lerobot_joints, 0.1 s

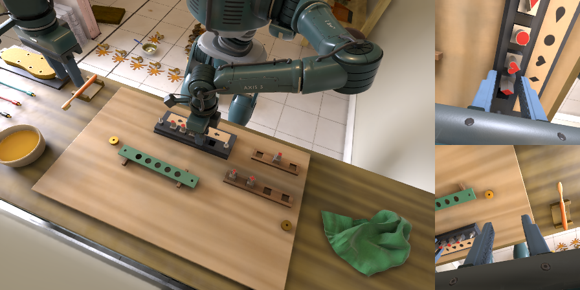R joints 109 26 -94 71 -75 99 -135, 543 -150 1085, 0 0 -100, 0 -100 0, 40. L joints 102 36 -111 109 95 -75 -13, 423 135 907, 0 1 -100, -99 -11 0, 32. Torso joints 372. Base. Camera 774 316 1486, -50 -19 -84, -46 88 8
{"right_j1.pos": 109.0, "right_j2.pos": 26.1, "right_j3.pos": -94.2, "right_j4.pos": 70.9, "right_j5.pos": -75.2, "right_j6.pos": 99.4, "right_j7.pos": -134.6, "right_grip.pos": 37, "left_j1.pos": 102.3, "left_j2.pos": 36.3, "left_j3.pos": -110.9, "left_j4.pos": 109.0, "left_j5.pos": 95.0, "left_j6.pos": -74.6, "left_j7.pos": -13.3, "left_grip.pos": 29, "t1.pos": 371.6, "forward.pos": 0.0, "left.pos": 0.0, "turn_left.pos": 0.0}

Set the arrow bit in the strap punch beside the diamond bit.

{"right_j1.pos": 108.9, "right_j2.pos": 26.1, "right_j3.pos": -94.3, "right_j4.pos": 71.0, "right_j5.pos": -75.2, "right_j6.pos": 99.3, "right_j7.pos": -134.6, "right_grip.pos": 37, "left_j1.pos": 105.8, "left_j2.pos": 37.6, "left_j3.pos": -108.5, "left_j4.pos": 109.0, "left_j5.pos": 98.8, "left_j6.pos": -78.4, "left_j7.pos": -18.1, "left_grip.pos": 29, "t1.pos": 372.6, "forward.pos": -0.1, "left.pos": 0.0, "turn_left.pos": 0.0}
